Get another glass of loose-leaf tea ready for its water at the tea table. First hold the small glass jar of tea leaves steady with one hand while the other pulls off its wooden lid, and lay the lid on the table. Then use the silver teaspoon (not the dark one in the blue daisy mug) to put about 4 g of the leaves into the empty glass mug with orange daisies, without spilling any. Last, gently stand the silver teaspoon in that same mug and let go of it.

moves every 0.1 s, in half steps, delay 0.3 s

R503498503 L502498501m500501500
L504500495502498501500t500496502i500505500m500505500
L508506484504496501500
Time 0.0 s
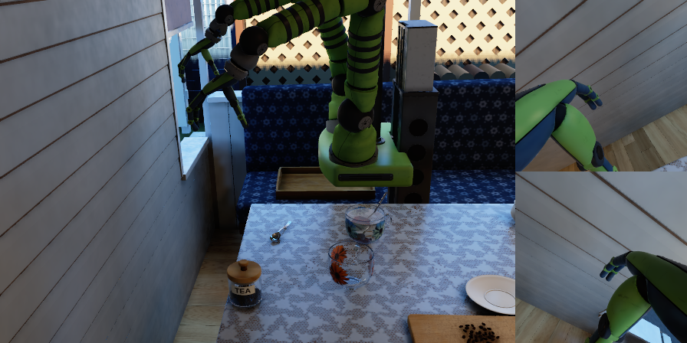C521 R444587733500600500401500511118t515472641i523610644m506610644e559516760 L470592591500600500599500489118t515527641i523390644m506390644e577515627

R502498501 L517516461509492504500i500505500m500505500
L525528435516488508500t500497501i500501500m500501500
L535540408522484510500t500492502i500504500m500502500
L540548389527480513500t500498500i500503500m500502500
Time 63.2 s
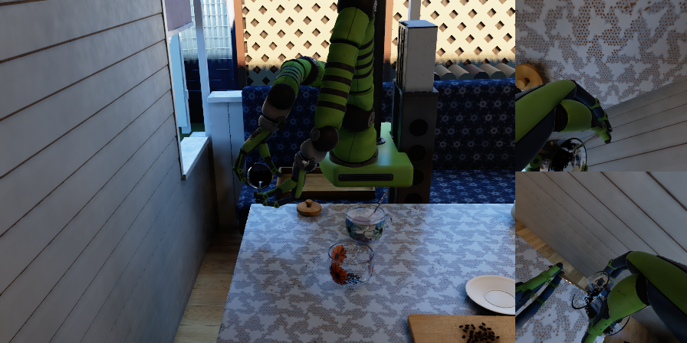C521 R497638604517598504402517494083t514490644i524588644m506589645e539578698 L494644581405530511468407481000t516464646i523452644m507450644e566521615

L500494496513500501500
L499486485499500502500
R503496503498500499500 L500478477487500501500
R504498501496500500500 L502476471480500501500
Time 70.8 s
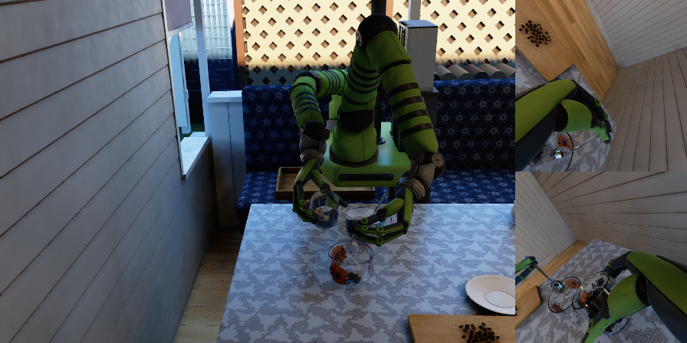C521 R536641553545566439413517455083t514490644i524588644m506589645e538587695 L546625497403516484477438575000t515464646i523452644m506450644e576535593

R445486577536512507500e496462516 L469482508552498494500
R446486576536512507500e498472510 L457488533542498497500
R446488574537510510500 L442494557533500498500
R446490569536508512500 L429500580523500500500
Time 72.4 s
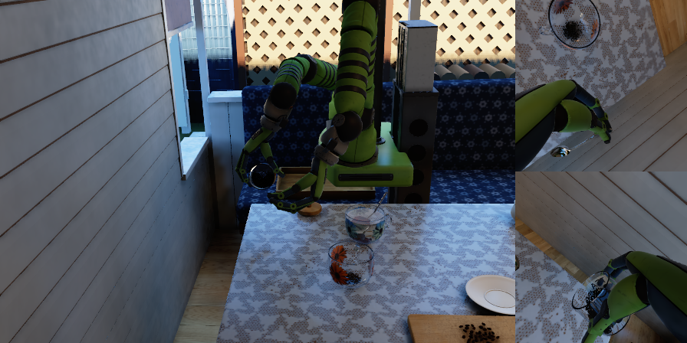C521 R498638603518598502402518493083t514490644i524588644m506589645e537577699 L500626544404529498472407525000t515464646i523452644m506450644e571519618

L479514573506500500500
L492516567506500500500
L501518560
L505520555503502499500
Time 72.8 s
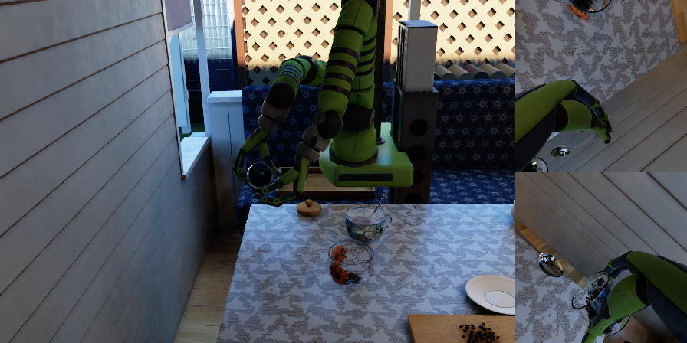C521 R497638604517598504402517494083t514490644i524588644m506589645e538577699 L493629558404529499472407521000t515464646i523452644m506450644e571517622

R503496503 L507520550
L508518546504500500500
L508518541508500501500
L505520532517500500500t504483498
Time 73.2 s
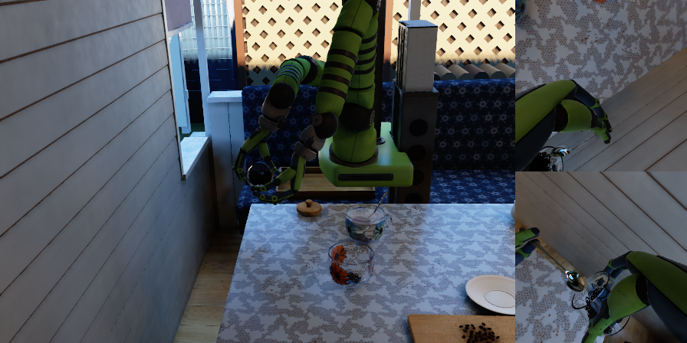C521 R497638604517598504402517494083t514490644i524588644m506589645e538577699 L493632568404529500471406520000t515464646i523452644m506450644e572516623

L502522522524500498500
L502524511533500498500
L502526507539500498500
L502526505542500497500
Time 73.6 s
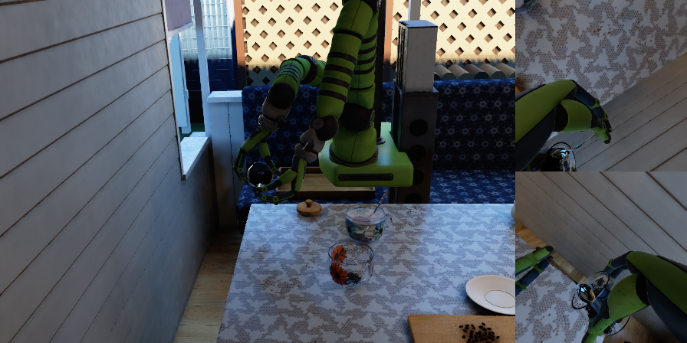C521 R497638604517598503402517494083t514490644i524588644m506589645e538577699 L494636574404529502471405511000t515464646i523452644m506450644e572517622

L504522506542502497500
L503516508536502496500
L502508505529500498500
L501498503518500498500
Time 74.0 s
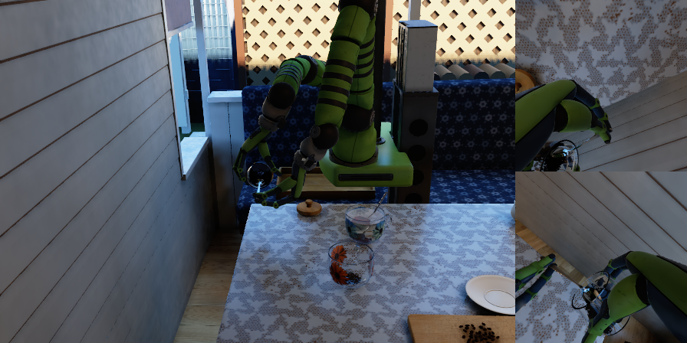C521 R497638604517598503402517494083t514490644i524588644m506589645e538577699 L494641576405530509469406487000t515464646i523452644m506450644e567520615

L501490498506500500500
L501488498
L501488498
hold
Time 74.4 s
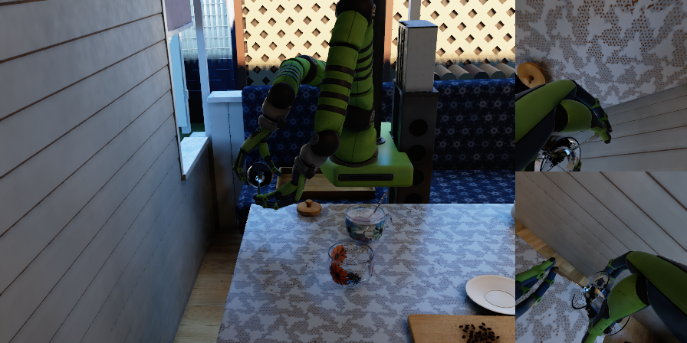C521 R497638604517598503402517494083t514490644i524588644m506589645e538577699 L494642576405530513468409475000t515464646i523452644m506450644e566522612

hold
L502496501
hold
hold
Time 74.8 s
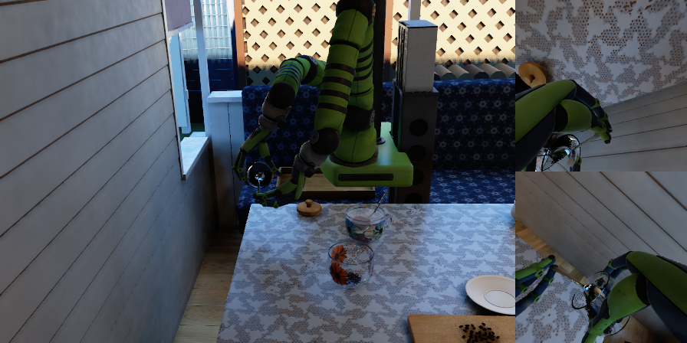C521 R497638604517598503402517494083t514490644i524588644m506589645e538577699 L494641576405529513468408475000t515464646i523452644m506450644e566522613

L501494498493500502500
L502490494487500501500
L502482490476500502500
L501476485467500502500
L499474485461500502500
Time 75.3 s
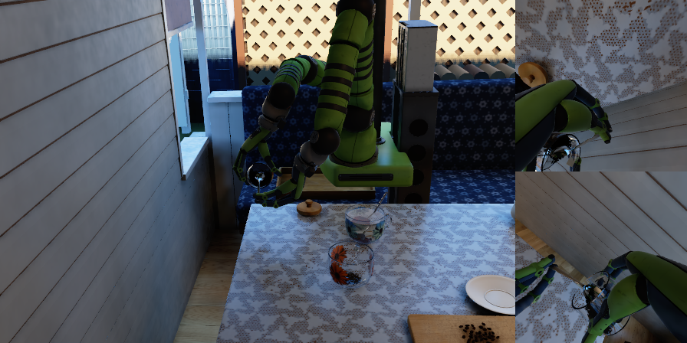C521 R497638604517598503402517494083t514490644i524588644m506589645e538577699 L494641575405529513469408477000t515464646i523452644m506450644e567521613

L501474487458500503500
L504478495461500502500
L505484504465500502500
L504492517474498501500
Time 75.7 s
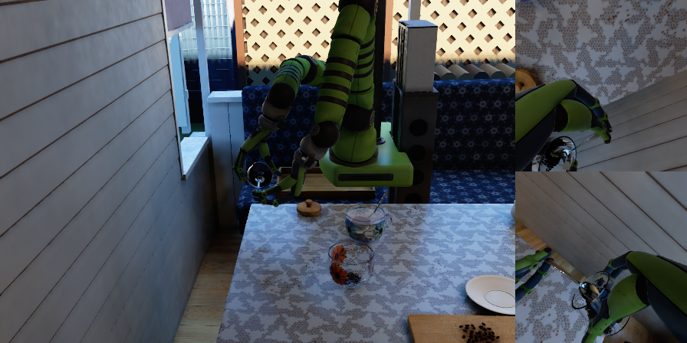C521 R497638604517598503402517494083t514490644i524588644m506589645e538577699 L493637572405530507470405497000t515464646i523452644m506450644e570518619

L505500526485498501500
L506508530497500501500
L506514530508500501500
L502520522520500499500
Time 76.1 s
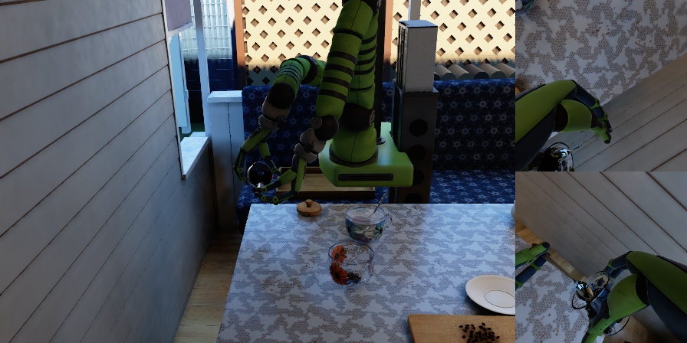C521 R497638604517598503402517494083t514490644i524588644m506589645e538577699 L494635573404530501471406516000t515464646i523452644m506450644e573516624

L503522516530500499500
L502524507537500497500
L502524505542500497500
L502522505542500497500
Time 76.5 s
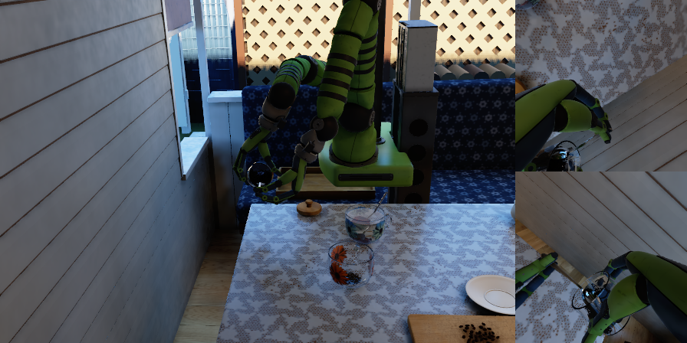C521 R497638604517598503402517494083t514490644i524588644m506589645e538577699 L494638577404529502471405510000t515464646i523452644m506450644e571517622

L503520508539500498500
L503516510537500497500
L502512507533502498500e487524461
L501502503524502498500
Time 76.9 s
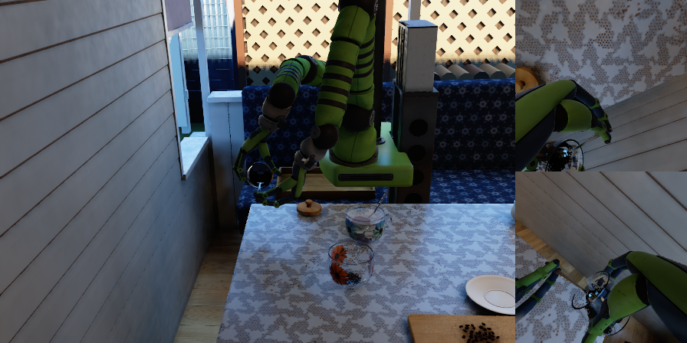C521 R497638604517598503402517494083t514490644i524588644m506589645e538577699 L494642579405530510469406486000t515464646i523452644m506450644e567521615

L501494496
L501484487497500501500
L500480483489500502500
L501480481485500501500t502483498i497513493
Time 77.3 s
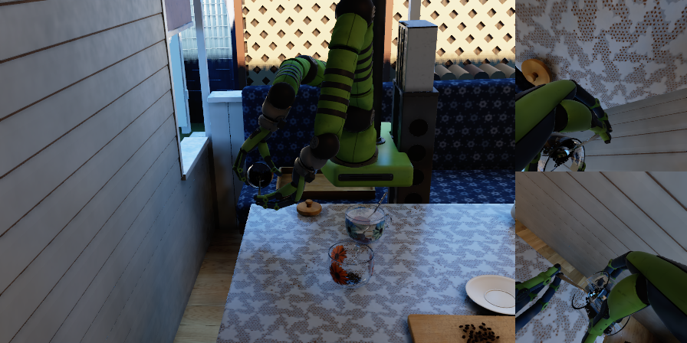C521 R497638604517598503402517494083t514490644i524588644m506589645e538577699 L494644580406529516467411468000t515464646i523452644m506450644e565524610

L499482487487500501500
hold
L501494498
hold
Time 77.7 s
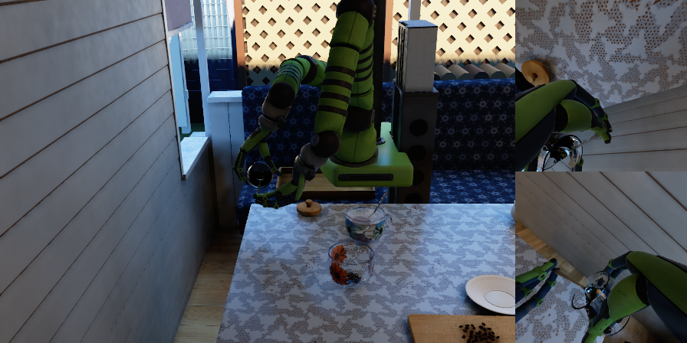C521 R497638604517598503402517494083t514490644i524588644m506589645e538577699 L494641577405529514468409474000t515464646i523453644m506450644e567522612

hold
hold
hold
hold
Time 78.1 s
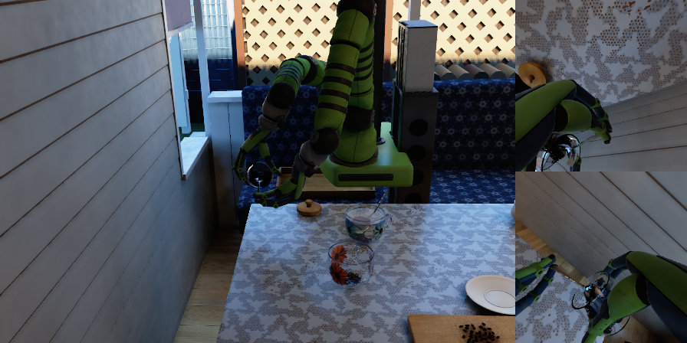C521 R497638604517598503402517494083t514490644i524588644m506589645e538577699 L494641576405529513468408476000t515464646i524453644m506450644e567522612

hold
hold
hold
hold
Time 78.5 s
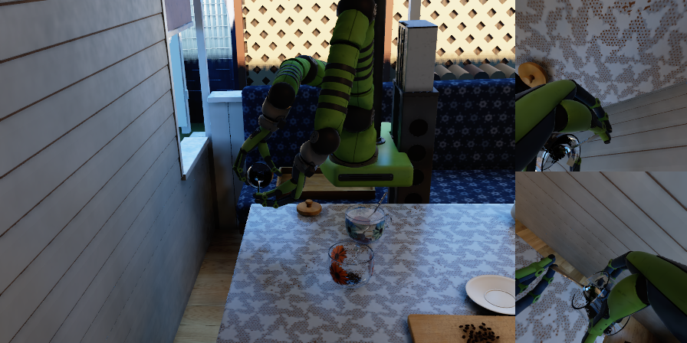C521 R497638604517598503402517494083t514490644i524588644m506589645e538577699 L494641576405529513468408476000t515464646i524453644m506450644e567522612

Lt504482498i497511494
hold
hold
hold
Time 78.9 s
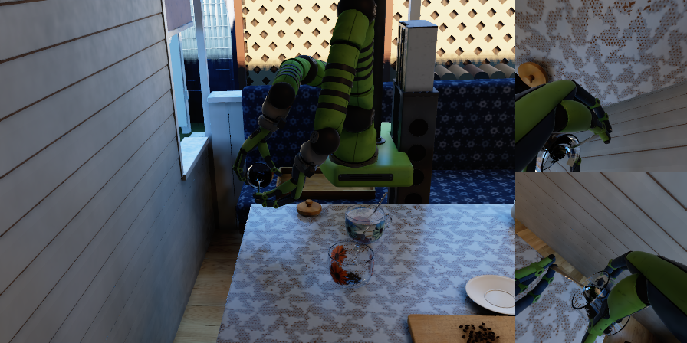C521 R497638604517598503402517494083t514490644i524588644m506589645e538577699 L494641576405529513468408476000t515464646i524453643m506450644e567522612

hold
hold
hold
hold
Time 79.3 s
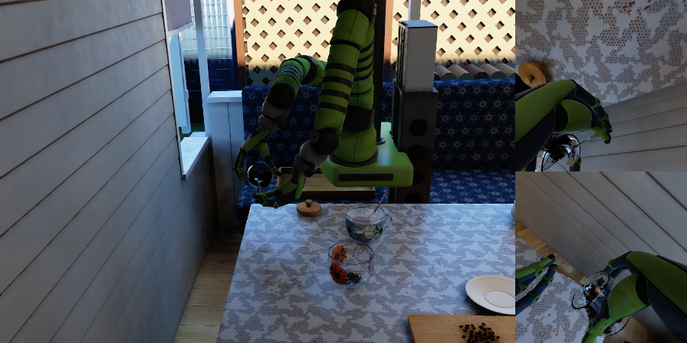C521 R497638604517598503402517494083t514490644i524588644m506589645e538577699 L494641576405529513468408476000t515464646i524453643m506450644e567522612

hold
hold
hold
hold
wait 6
